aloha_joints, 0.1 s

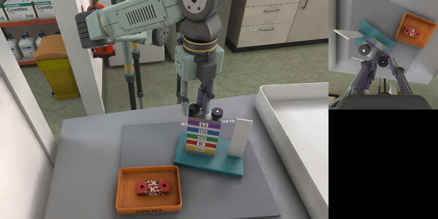R joints 29 111 -69 79 -72 113 -143, 737 125 188, 0 0 -100, 36 -93 0, 34. Torso joints 587. Base. Camera 1163 66 559, -74 -2 -67, -1 100 -2
[0.509, 1.929, -1.212, 1.382, -1.257, 1.968, -2.502, 0.28, 0.587, 0.000, 0.000, 0.000]

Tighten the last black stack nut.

[0.497, 1.906, -1.185, 1.379, -1.286, 1.994, -2.819, 0.28, 0.587, 0.000, 0.000, 0.000]
